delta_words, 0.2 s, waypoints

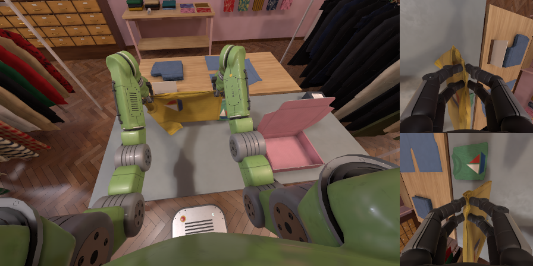R 98 467 584, -6 89 44, 12 45 -89, 1, tips 18 -5 147, 18 12 146, -18 8 146, -18 -8 147. L -265 466 537, -6 89 45, -11 -45 88, 1, tips 19 3 147, 18 -13 146, -18 -10 147, -18 7 147. Base. Camera 774, 0 83 56, 100 0 0

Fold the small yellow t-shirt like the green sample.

R up 26 away 8 tipaway 3 close 1t500536473i500452462m500453460r500547459 L left 1 up 26 away 8 tipaway 2 close 1t500465473i500547464m500548460r500453458 B500500500
